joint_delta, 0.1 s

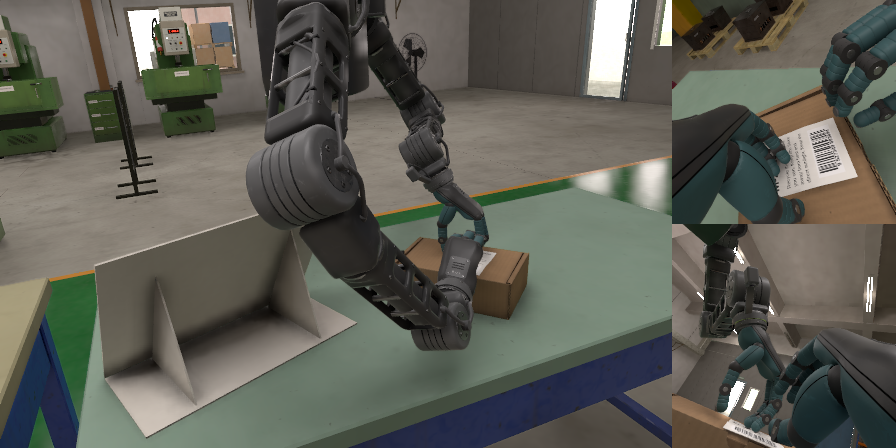R joints -3 57 -60 90 7 66 25, 258 -149 117, 22 89 -40, 22 35 91, 25, tips 12 26 124, 21 66 125, 4 66 125, -12 67 121. L joints 32 24 -94 117 0 -83 86, 264 -52 94, -12 -6 -99, -97 22 11, 38, tips 15 -21 124, 21 -77 125, 3 -70 125, -13 -73 122. Torso joints 506. Base. Camera 160 -1032 521, -14 93 -35, 99 13 -7

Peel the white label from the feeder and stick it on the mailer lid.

R497504501507501496496499t502501500i500500500m500500500r500500500 L495499500477518519498513t500500500i501488501m500486505r499495501 T498 B500500500
